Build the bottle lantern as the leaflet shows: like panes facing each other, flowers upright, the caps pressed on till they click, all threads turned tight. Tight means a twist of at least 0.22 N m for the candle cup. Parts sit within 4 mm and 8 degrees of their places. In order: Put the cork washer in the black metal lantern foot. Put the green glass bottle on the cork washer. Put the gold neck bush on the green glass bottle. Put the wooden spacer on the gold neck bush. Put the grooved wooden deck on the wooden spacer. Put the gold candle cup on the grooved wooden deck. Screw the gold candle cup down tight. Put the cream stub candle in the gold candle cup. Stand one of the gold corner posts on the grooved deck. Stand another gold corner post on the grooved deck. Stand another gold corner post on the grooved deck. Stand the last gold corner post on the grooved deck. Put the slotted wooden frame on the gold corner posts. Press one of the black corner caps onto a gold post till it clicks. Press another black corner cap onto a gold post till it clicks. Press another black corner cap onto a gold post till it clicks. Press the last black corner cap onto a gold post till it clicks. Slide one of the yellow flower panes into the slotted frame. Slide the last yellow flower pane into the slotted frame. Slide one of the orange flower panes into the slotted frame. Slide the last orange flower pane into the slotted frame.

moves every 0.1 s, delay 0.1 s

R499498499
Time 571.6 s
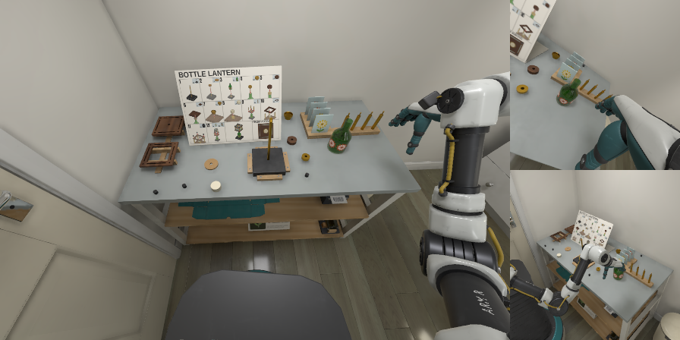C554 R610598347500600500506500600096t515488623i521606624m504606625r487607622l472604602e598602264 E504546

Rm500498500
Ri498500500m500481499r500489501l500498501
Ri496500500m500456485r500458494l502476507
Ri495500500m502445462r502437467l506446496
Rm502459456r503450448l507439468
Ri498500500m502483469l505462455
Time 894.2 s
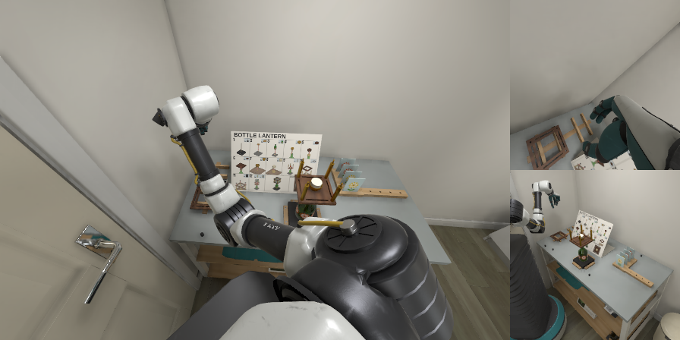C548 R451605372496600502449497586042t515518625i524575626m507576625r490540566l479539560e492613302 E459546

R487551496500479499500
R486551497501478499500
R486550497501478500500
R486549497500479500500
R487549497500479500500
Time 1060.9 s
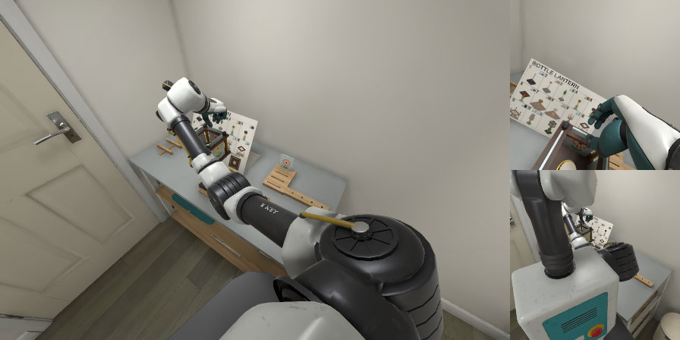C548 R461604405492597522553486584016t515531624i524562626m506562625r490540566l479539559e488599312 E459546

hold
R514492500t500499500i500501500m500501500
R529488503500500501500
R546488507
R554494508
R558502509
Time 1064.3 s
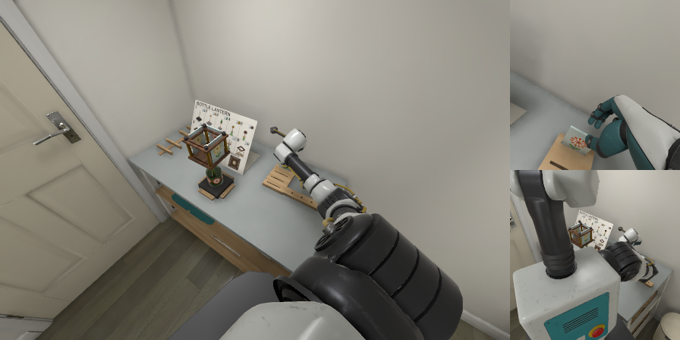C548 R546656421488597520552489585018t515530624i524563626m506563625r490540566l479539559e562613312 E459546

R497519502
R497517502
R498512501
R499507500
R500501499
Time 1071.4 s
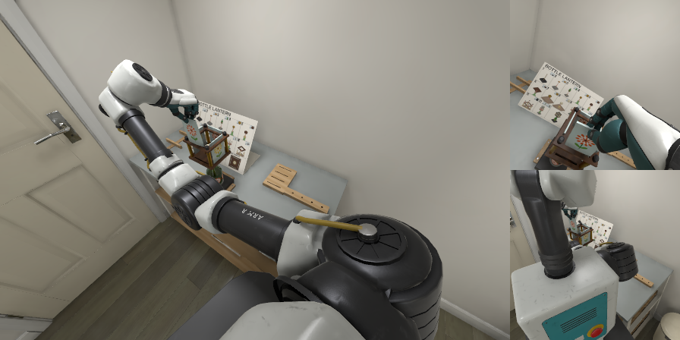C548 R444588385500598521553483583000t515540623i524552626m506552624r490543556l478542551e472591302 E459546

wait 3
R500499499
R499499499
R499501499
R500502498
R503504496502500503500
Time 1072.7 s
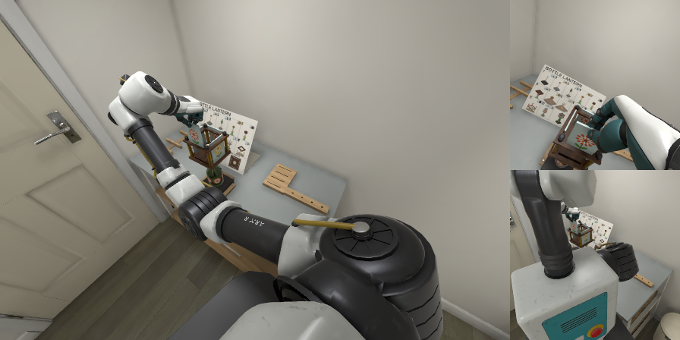C548 R446592383492596525554483582000t515540623i524552626m506552624r490543556l478542551e475599299 E459546

R500500498
hold
hold
hold
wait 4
R500511498
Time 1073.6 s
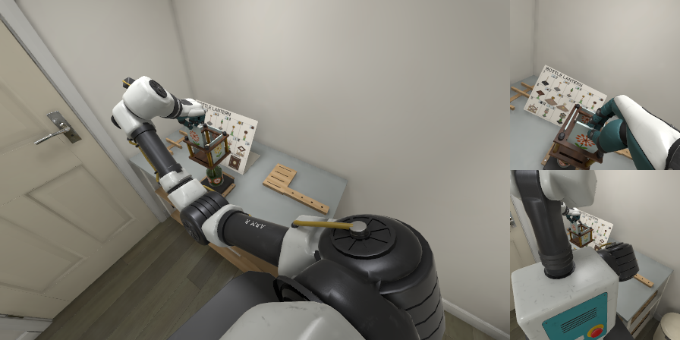C548 R447594383489596527555483582000t515540623i524552626m506552624r490543556l478542551e476600298 E459546

R500525498
R500536497
R500533498
R500522498501500500500
R500511498
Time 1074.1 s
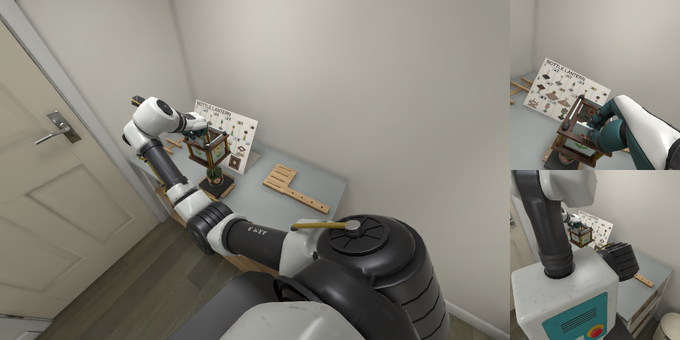C548 R447605382489596527555483582000t515540623i524552626m506552624r490543555l478542551e478606294 E459546

hold
Rt509545469i492471482m498479487
hold
hold
R500498499500501501500
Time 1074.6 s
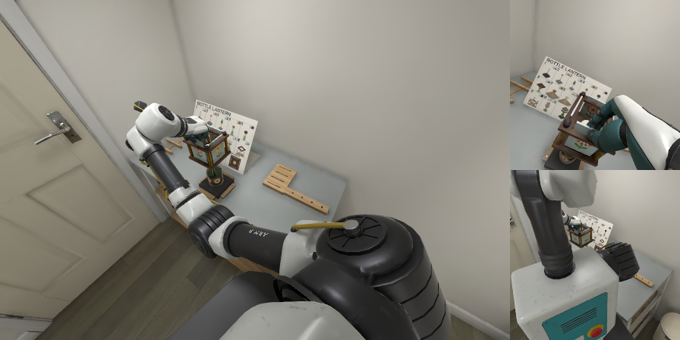C548 R447609382489596527555483582000t515540623i524552626m506552625r490543556l478542551e479608293 E459546

R501499499501501501500
R501500499
hold
R500499498
R500500498
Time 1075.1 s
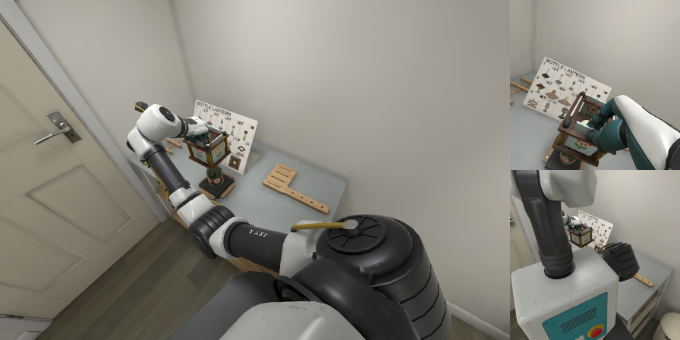C548 R447609383489595528555483581000t515540623i524552626m506552625r490543555l478542551e480609293 E459546

R500502498
R500502498
R500501498
hold
hold
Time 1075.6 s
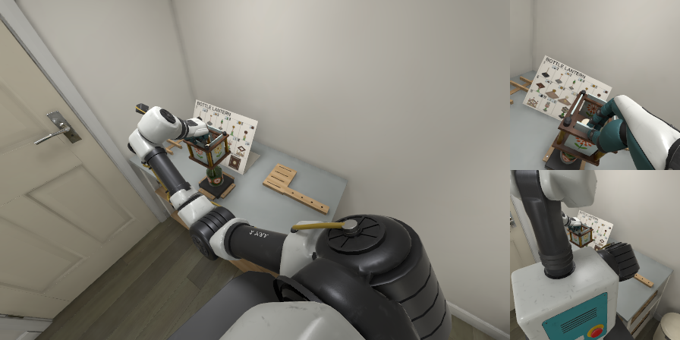C548 R447611382489595528555483581000t515540623i524552626m506552625r490543556l478542551e480609293 E459546

hold
R500500499
R500502499
R500502499
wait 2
Rt504526488i496484493m499489494
Rt501500500i500499500m500499500
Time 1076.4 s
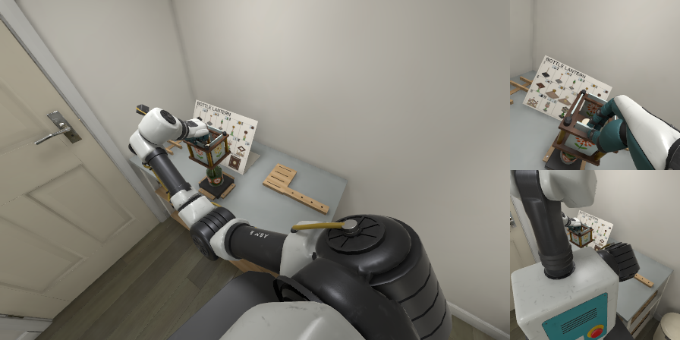C548 R447611383489595528555482581000t515540623i524552626m506552624r490543556l478542551e480610293 E459546

Rt500498500i501502500m500502500
R500501498t500496500i501504500m500504500
Rt500493500i501513501m500509500r500499502l500499501
Rt500491501i500511499m500509500r500498506l501498505
Rt500490501i500505499m500506500r500499504l500499503
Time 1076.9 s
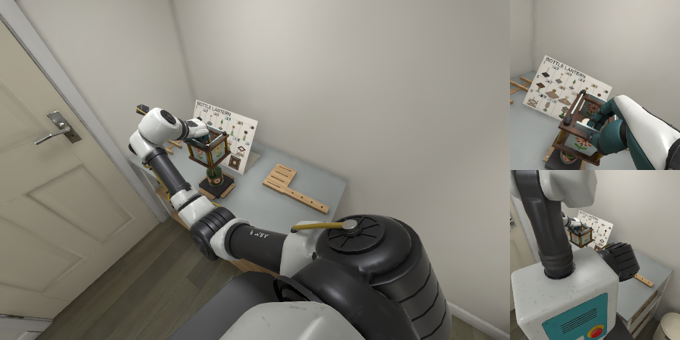C548 R447611383489595528555483581005t515537623i524558626m506557625r490543556l478542551e480610293 E459546

Rt499490502r500497504l501498505
R499497498t499490502m500500501r500499505l500500503
R499491498t499490502i500499500l500500502
R499485498m500499500r500501503l500500502
R500480499t500503500r500500502
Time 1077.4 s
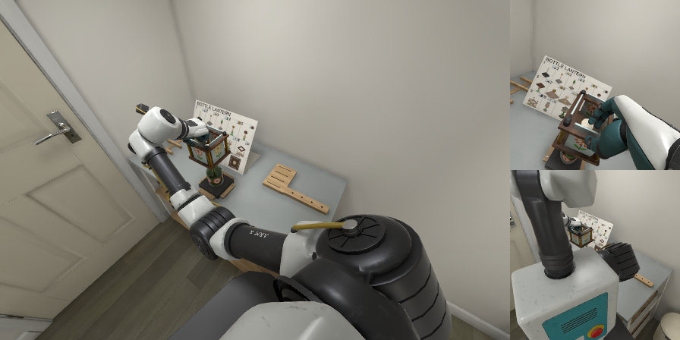C548 R447611383489595528555483581019t515529624i524563625m506563625r490540563l478540557e480609293 E459546

R501482499t500506500
R501487499
Rt500503500l501499501
R500496498
hold
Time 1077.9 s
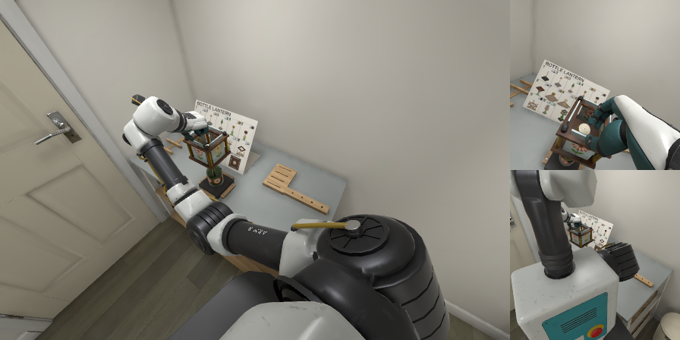C548 R447604383489595528555483581017t515530625i524562625m506562625r490540566l478540559e478606295 E459546

hold
R504493492
R509486486
R514479478
R517476474
R516477474
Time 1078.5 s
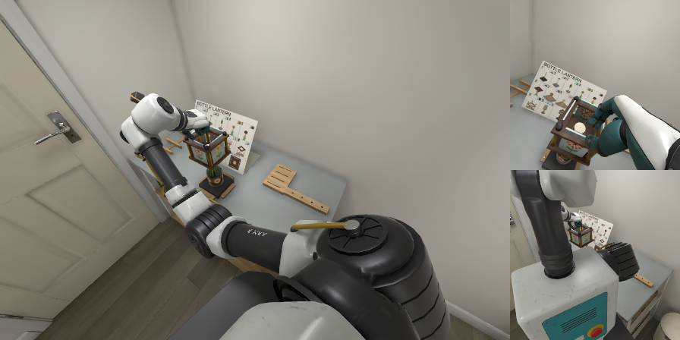C548 R450600379489595528555483581016t515531625i524562625m506562625r490540566l479539559e478607292 E459546

R513481479
R508488487
R504494493
R501497497
hold
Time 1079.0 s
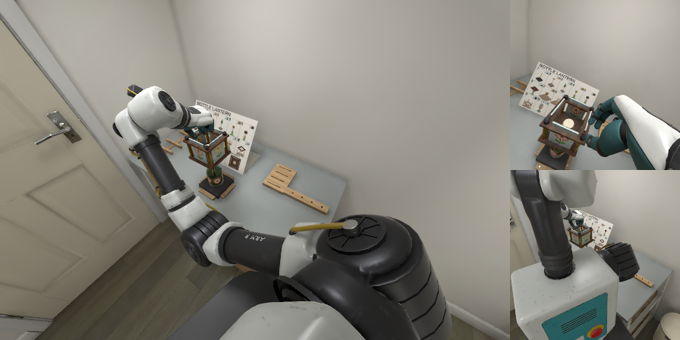C548 R456593371489595528555483581016t515531625i524562625m506562625r490540566l479539559e476608289 E459546

hold
R500489498t500489500i500512500m500512500
R500480498t500479500i500522500m500522500
R500473498
R500475498
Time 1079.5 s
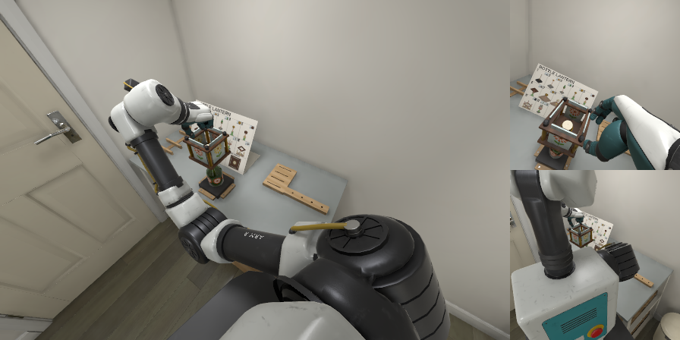C548 R456590371489595528556483581037t515521625i524573626m506573625r490540566l479539559e475606290 E459546

R500481499
R500489499
hold
hold
hold
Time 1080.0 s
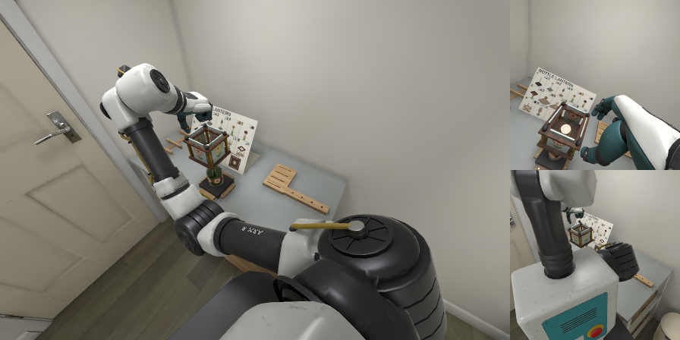C548 R456583371489595528555483581059t515510625i524584625m506584625r490540566l479539559e474602293 E459546

hold
hold
hold
hold
hold
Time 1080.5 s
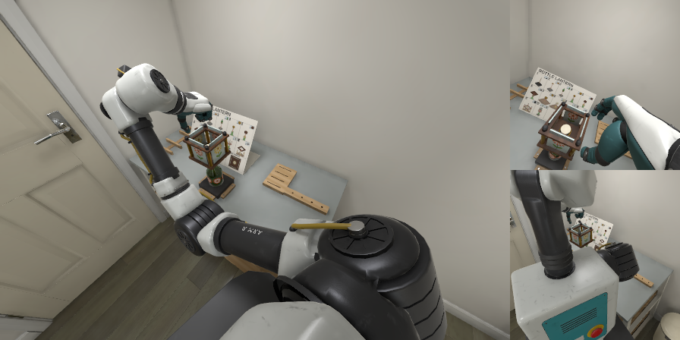C548 R456583371489595528555483581059t515510625i524584625m506584625r490540566l479539559e473602293 E459546

hold
hold
hold
hold
hold
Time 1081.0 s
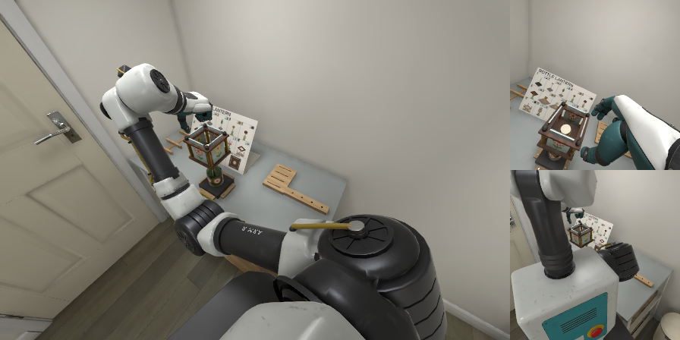C548 R456583371489595528555483581059t515510625i524584625m506584625r490540566l479539559e473602293 E459546

done
